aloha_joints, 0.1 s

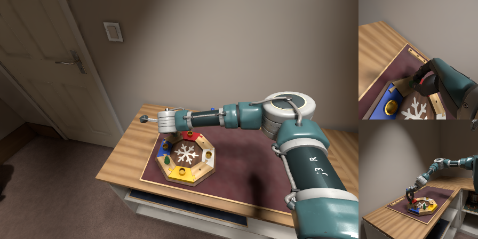R joints 90 15 -109 96 44 -78 102, 587 49 95, 10 -4 -99, 98 -16 10, 7, tips 15 33 124, 23 52 125, 7 58 126, -10 43 56, -22 42 51. Torso joints 647. Base. Camera 136 3 612, 72 4 -70, 5 -100 0
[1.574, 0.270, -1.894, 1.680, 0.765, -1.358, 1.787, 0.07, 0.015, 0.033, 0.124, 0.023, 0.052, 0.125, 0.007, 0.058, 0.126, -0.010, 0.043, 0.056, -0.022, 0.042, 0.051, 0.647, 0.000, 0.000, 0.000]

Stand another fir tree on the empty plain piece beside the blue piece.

[1.570, 0.267, -1.900, 1.676, 0.762, -1.355, 1.791, 0.00, 0.014, 0.042, 0.121, 0.023, 0.051, 0.125, 0.006, 0.049, 0.121, -0.010, 0.043, 0.056, -0.022, 0.042, 0.051, 0.644, 0.000, 0.000, 0.000]
